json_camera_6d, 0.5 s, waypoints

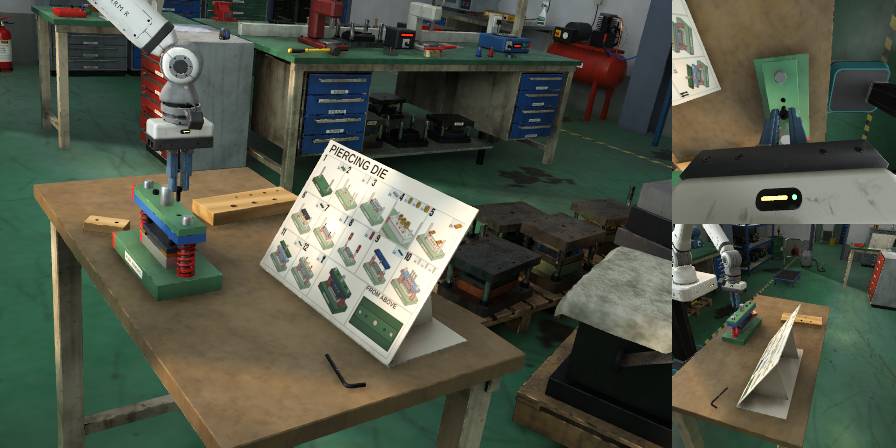R -292 -75 1323, -11 92 37, -84 11 -53, 12. Base. Camera 652, 11 -92 -37
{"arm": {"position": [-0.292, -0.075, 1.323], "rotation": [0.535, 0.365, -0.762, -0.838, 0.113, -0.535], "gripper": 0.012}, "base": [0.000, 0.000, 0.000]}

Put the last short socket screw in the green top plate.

{"arm": {"position": [-0.293, -0.055, 1.328], "rotation": [0.541, 0.358, -0.761, -0.834, 0.118, -0.539], "gripper": 0.000}, "base": [0.000, 0.000, 0.000]}
